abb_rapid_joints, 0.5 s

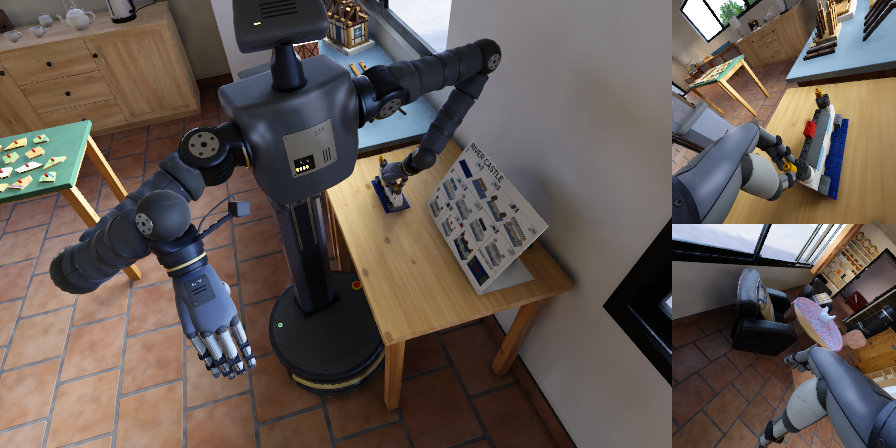R joints 63 68 -30 123 72 -99 42, 470 -317 501, 0 0 -100, 100 0 0, 96, tips 15 -12 123, 21 106 124, 4 106 125, -13 107 122, -28 104 102. L joints -21 93 -64 134 66 -46 -105, -20 351 127, -9 11 -99, 87 50 -2, 7, tips 15 -32 124, 24 -55 125, 6 -54 125, -10 -43 56, -22 -42 51. Torso joints 785. Base. Camera 840 -278 1075, -63 28 -73, 48 87 -8
T_ROB_R: MoveAbsJ [63.0,67.5,-30.5,123.1,71.7,-98.8,42.5], vmax, fine, tool0;
T_ROB_R: g_MoveTo 96.0;
T_ROB_R: Set_thumb [14.9,-12.0,123.1];
T_ROB_R: Set_index [21.1,105.7,124.2];
T_ROB_R: Set_middle [4.0,106.3,125.3];
T_ROB_R: Set_ring [-12.5,106.7,121.6];
T_ROB_R: Set_little [-28.1,104.4,102.2];
T_ROB_L: MoveAbsJ [-21.2,93.2,-63.6,133.7,65.6,-46.3,-105.3], vmax, fine, tool0;
T_ROB_L: g_MoveTo 7.1;
T_ROB_L: Set_thumb [14.6,-32.1,124.1];
T_ROB_L: Set_index [24.1,-54.7,125.1];
T_ROB_L: Set_middle [5.7,-53.5,125.4];
T_ROB_L: Set_ring [-10.4,-42.7,56.0];
T_ROB_L: Set_little [-22.1,-42.1,50.8];
Set_torso [785.1];
Set_base [0.0,0.0,0.0];

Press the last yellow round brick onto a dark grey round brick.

T_ROB_R: MoveAbsJ [63.2,67.4,-30.5,123.1,71.6,-98.9,42.5], vmax, fine, tool0;
T_ROB_L: MoveAbsJ [-21.1,92.7,-63.5,133.1,65.7,-46.5,-105.6], vmax, fine, tool0;
T_ROB_L: g_MoveTo 0.0;
T_ROB_L: Set_thumb [15.8,-45.7,120.1];
T_ROB_L: Set_index [22.2,-46.5,122.1];
T_ROB_L: Set_middle [6.0,-48.4,123.1];
T_ROB_L: Set_ring [-10.7,-42.2,55.8];
T_ROB_L: Set_little [-21.4,-41.3,51.6];
